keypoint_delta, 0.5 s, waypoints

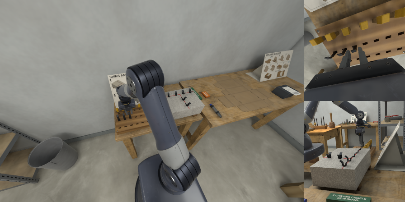R -173 633 460, -1 100 0, 97 1 26, 26. Base. Camera 699, 0 74 68, 100 0 0

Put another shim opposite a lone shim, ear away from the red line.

R500510500525500506476500493 B500500500
